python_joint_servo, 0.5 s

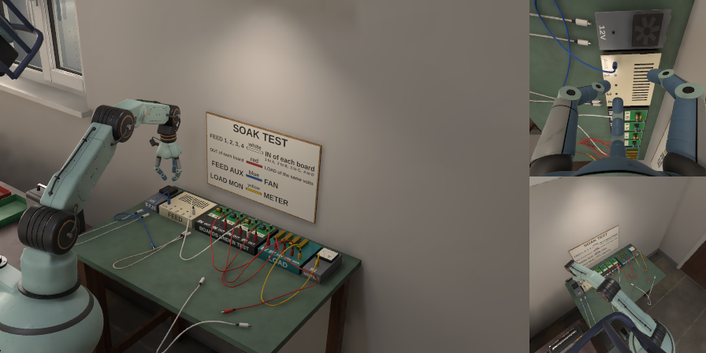R joints -16 45 57 -2 69 48, 609 175 162, 0 0 -100, 85 -53 0, 47, tips 0 -21 147, 47 27 147, -16 9 146. Torso joints 262. Base. Camera -757 -1201 1131, 74 51 -45, 58 -81 3
arm.servo_j([-0.277, 0.789, 0.991, -0.041, 1.212, 0.843])
arm.gripper.move(0.047)
arm.move_thumb(0.000, -0.021, 0.147)
arm.move_index(0.047, 0.027, 0.147)
arm.move_middle(-0.016, 0.009, 0.146)
torso.move(0.262)
base.move(0.000, 0.000, 0.000)

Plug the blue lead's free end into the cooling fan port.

arm.servo_j([-0.267, 0.631, 1.291, -0.047, 1.070, 0.146])
arm.gripper.move(0.046)
